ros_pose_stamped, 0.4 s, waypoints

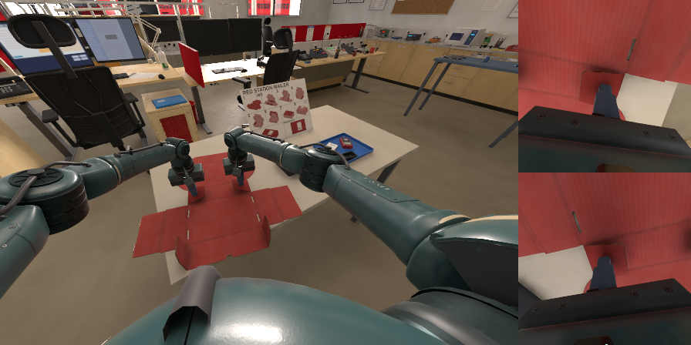R 601 -85 37, 0 -1 -100, 1 100 -1, 0. L 601 100 32, 0 -1 -100, 1 100 -1, 0. Base. Head -16 43. Camera 109 -23 549, 70 -20 -68, -27 -96 0
right_pose: {position: {x: 0.6007, y: -0.0852, z: 0.0367}, orientation: {x: -0.005, y: -1.000, z: 0.004, w: 0.000}}
right_gripper: {position: 0.0000}
left_pose: {position: {x: 0.6005, y: 0.1000, z: 0.0323}, orientation: {x: -0.006, y: -1.000, z: 0.003, w: 0.002}}
left_gripper: {position: 0.0000}
base: {forward: 0.0000, left: 0.0000, turn_left: 0.000}
head: {pan: -0.278, tilt: 0.750}

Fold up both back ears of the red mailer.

right_pose: {position: {x: 0.6008, y: -0.0811, z: 0.0247}, orientation: {x: -0.004, y: -1.000, z: 0.003, w: 0.000}}
left_pose: {position: {x: 0.6004, y: 0.0959, z: 0.0203}, orientation: {x: -0.006, y: -1.000, z: 0.003, w: 0.001}}
base: {forward: -0.0001, left: -0.0001, turn_left: 0.000}
head: {pan: -0.276, tilt: 0.750}
